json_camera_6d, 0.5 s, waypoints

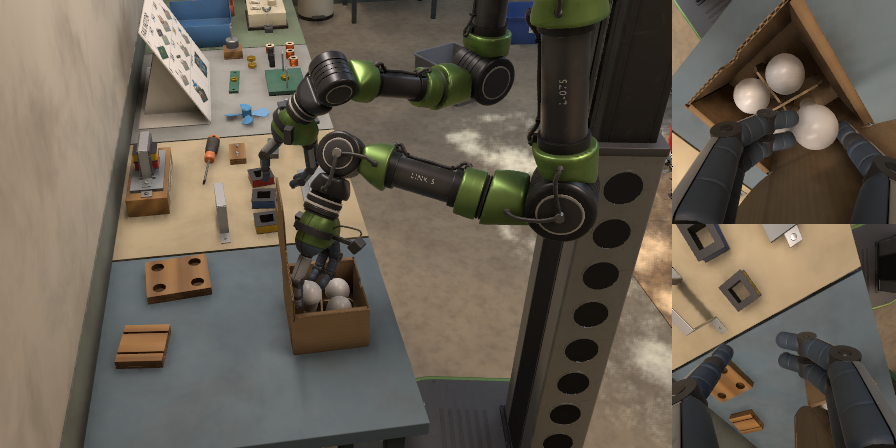R -81 -87 1446, -3 82 57, 96 18 -20, 45, tips 0 -61 146, 12 1 142, -12 1 142. L -30 98 1275, 0 76 64, -57 53 -63, 37, tips 0 59 145, 12 5 138, -12 5 138. Base. Camera 1734, -1 -82 -57
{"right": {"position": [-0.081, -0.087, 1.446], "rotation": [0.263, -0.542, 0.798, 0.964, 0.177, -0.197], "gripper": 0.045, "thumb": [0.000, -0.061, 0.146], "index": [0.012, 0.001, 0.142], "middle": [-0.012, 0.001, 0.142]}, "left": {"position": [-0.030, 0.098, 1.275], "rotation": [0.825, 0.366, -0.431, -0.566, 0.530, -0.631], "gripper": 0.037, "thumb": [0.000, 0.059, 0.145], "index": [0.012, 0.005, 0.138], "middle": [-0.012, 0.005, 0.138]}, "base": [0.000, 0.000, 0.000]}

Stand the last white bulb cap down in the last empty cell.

{"right": {"position": [-0.081, -0.087, 1.446], "rotation": [0.263, -0.542, 0.798, 0.964, 0.178, -0.197], "gripper": 0.045, "thumb": [0.000, -0.061, 0.147], "index": [0.012, 0.001, 0.142], "middle": [-0.012, 0.001, 0.142]}, "left": {"position": [-0.029, 0.126, 1.295], "rotation": [0.825, 0.365, -0.432, -0.565, 0.532, -0.631], "gripper": 0.022, "thumb": [0.000, 0.049, 0.146], "index": [0.012, 0.010, 0.134], "middle": [-0.012, 0.010, 0.134]}, "base": [0.000, 0.000, 0.000]}
